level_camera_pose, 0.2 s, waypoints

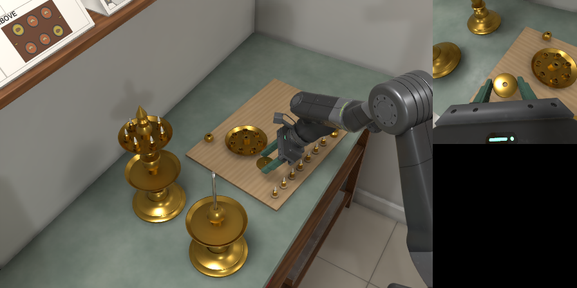R 105 1022 921, -64 77 2, 4 0 100, 55. Base. Camera 1912, -3 72 70, 100 4 0
R526756480436577502504500600055 B500500500

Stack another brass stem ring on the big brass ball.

R522746474436577497495500600045
